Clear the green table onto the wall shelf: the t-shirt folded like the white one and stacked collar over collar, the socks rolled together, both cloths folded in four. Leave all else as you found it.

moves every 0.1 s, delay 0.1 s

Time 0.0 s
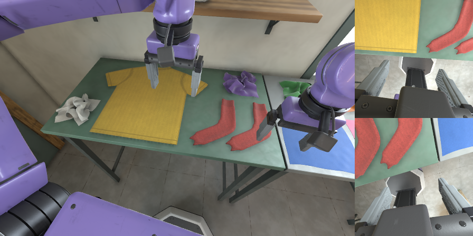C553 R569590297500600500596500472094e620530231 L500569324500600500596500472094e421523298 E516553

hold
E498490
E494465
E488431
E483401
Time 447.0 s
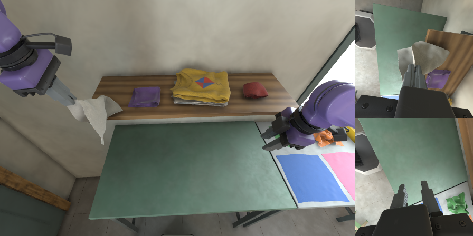C548 R572605316482596520514483598030e636570244 L434569321510597520497480598002e377546251 E500548

L521511477497501498500
L522513478497501498500
L522515480497501498500
L522515482497500498500
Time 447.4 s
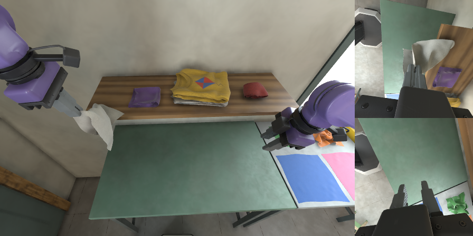C548 R572605316482596520514483598030e636570244 L440572314512598517497483598002e376548251 E500548

L519513485
L516511489498500499500
L510508492
L505504496
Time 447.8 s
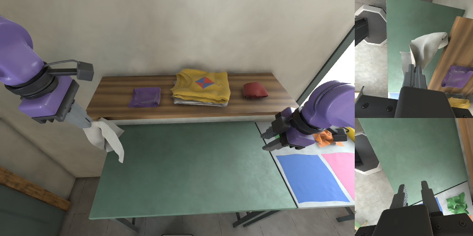C548 R572605316482596520514483598030e636570244 L446577310513598515497485599002e376548252 E500548

hold
hold
hold
hold
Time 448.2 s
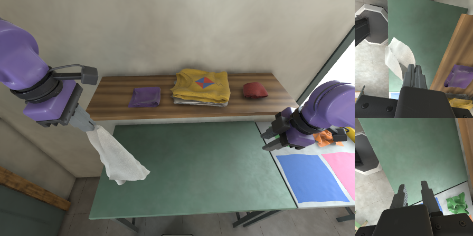C548 R572605316482596520514483598030e636570244 L447577309513598514497486599002e376548252 E500548

hold
L501500500
hold
hold
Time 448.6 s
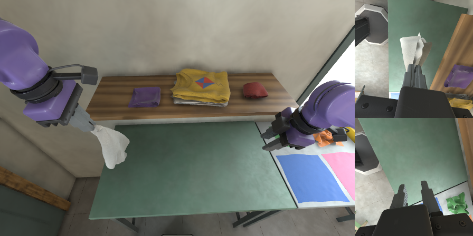C548 R572605316482596520514483598030e636570244 L447577309513598514497486599002e376548252 E500548

hold
hold
hold
L500499500
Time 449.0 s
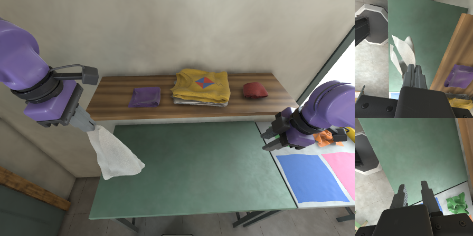C548 R572605316482596520514483598030e636570244 L447577309513598514497486599002e376548252 E500548

hold
hold
hold
hold
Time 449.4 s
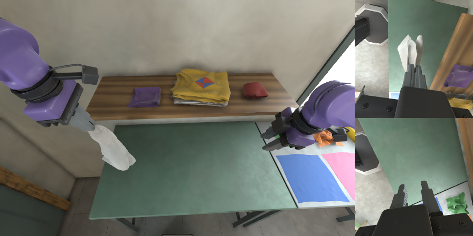C548 R572605316482596520514483598030e636570244 L447577309513598514497486599002e376548252 E500548

hold
hold
hold
hold
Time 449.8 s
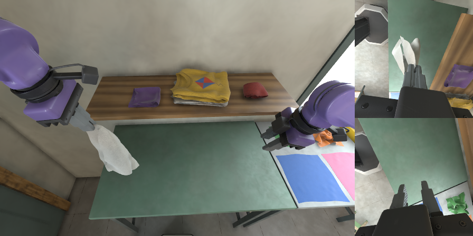C548 R572605316482596520514483598030e636570244 L447577309513598514497486599002e376548252 E500548

hold
hold
hold
hold
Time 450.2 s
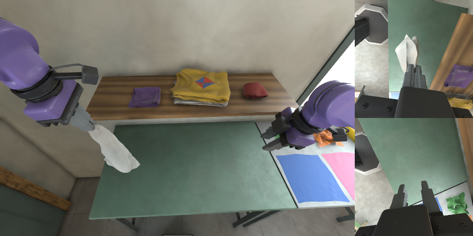C548 R572605316482596520514483598030e636570244 L447577309513598514497486599002e376548252 E500548

hold
hold
hold
hold
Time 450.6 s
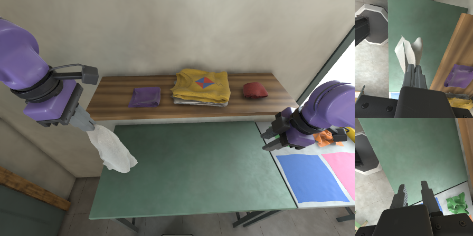C548 R572605316482596520514483598030e636570244 L447577309513598514497486599002e376548252 E500548

hold
hold
hold
hold
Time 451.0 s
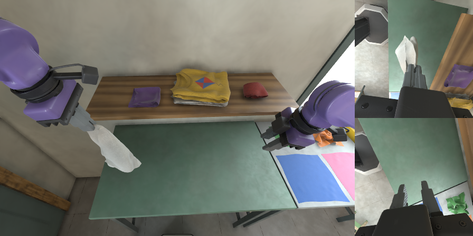C548 R572605316482596520514483598030e636570244 L447577309513598514497486599002e376548252 E500548

hold
hold
hold
hold
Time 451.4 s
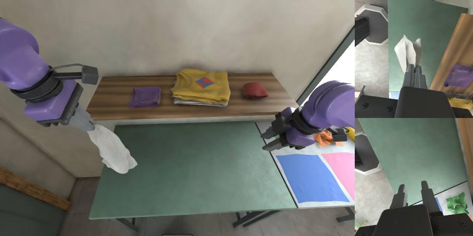C548 R572605316482596520514483598030e636570244 L447577309513598514497486599002e376548252 E500548

hold
hold
hold
hold
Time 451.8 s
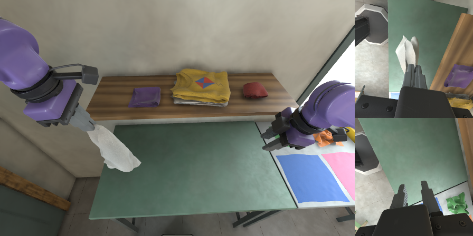C548 R572605316482596520514483598030e636570244 L447577309513598514497486599002e376548252 E500548

hold
hold
hold
hold
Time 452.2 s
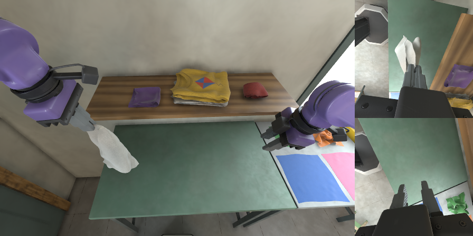C548 R572605316482596520514483598030e636570244 L447577309513598514497486599002e376548252 E500548

hold
hold
hold
hold
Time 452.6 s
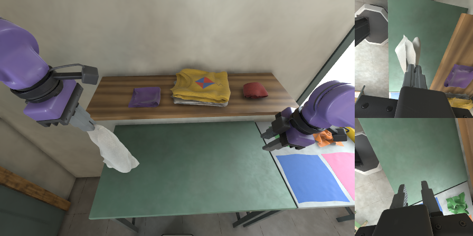C548 R572605316482596520514483598030e636570244 L447577309513598514497486599002e376548252 E500548

hold
hold
R498500500500500501500 L501500500500498500500
R497501499500500502500 L501500500499495499500
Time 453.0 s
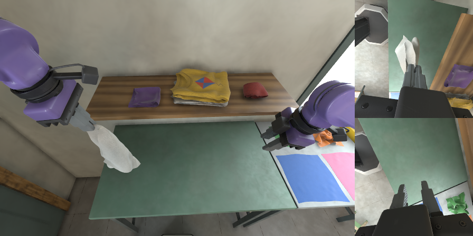C548 R572605316482596520514483598030e636570244 L447577309513598514497486599002e376548253 E500548

R494501499500499503500 L502500500499491499500
R493502499499499503500 L502500500498488499500
R491502499499499504500 L503500501498485499500
R489503500499499504500 L503500501498483498500
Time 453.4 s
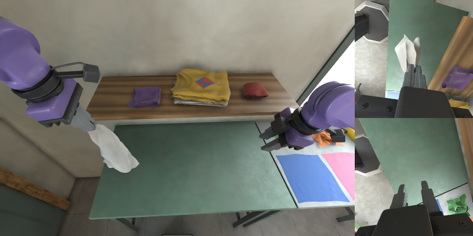C548 R570606316479596519514483598030e636570244 L448577309513598514488487598002e377547253 E500548

R488503500499498505500 L503500501498482498500
R488503499499498505500 L503499501497481498500
R488503499499498505500 L503499500497481498500
R488503499500498505500 L504499500497481498500
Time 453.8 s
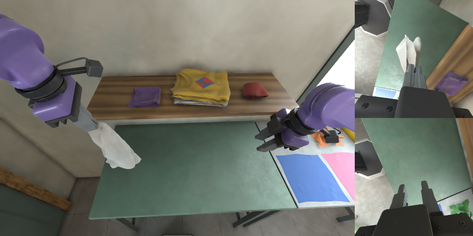C548 R567607316474595518513485598030e636569244 L449577309512598514469490594002e378546254 E500548

R488503499500499505500 L504500501497481498500
R488503499500499506500 L504500501497481498500
R488503499499498506500 L503500501497481498500
R487503499499498506500 L503500501497481499500
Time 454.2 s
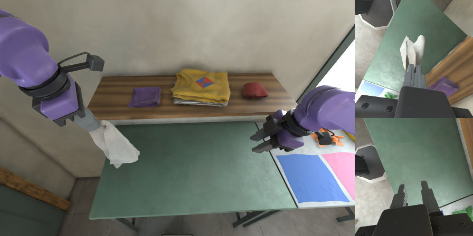C548 R563607315470594517512486598030e636569245 L450577310511599513452494588002e378546255 E500548

R487503499499498505500 L503499501497481499500
R488503499499498505503 L503499501497480499500
R488502499499499505500 L504499500497480498500
R488502499499499505500 L504500500498481498500
